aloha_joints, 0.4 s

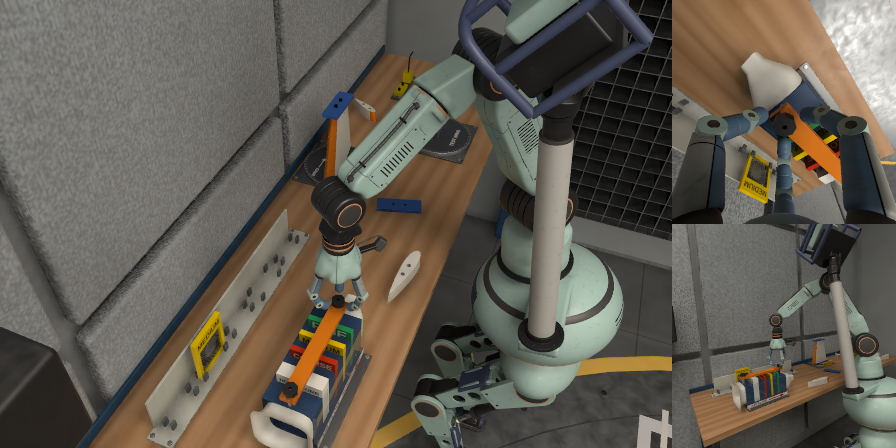R joints -50 13 108 -9 52 -54, 277 335 173, -1 0 -100, -32 95 1, 42, tips 0 -29 146, 25 15 146, -24 14 146. Torso joints 227. Base. Camera -34 1083 1148, 28 -67 -69, -92 -39 0
[-0.868, 0.235, 1.889, -0.154, 0.915, -0.945, 0.29, 0.000, -0.029, 0.146, 0.025, 0.015, 0.146, -0.024, 0.014, 0.146, 0.227, 0.000, 0.000, 0.000]

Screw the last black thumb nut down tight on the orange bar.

[-0.870, 0.237, 1.886, -0.156, 0.915, -1.771, 0.29, 0.000, -0.029, 0.146, 0.024, 0.014, 0.146, -0.024, 0.014, 0.146, 0.227, 0.000, 0.000, 0.000]
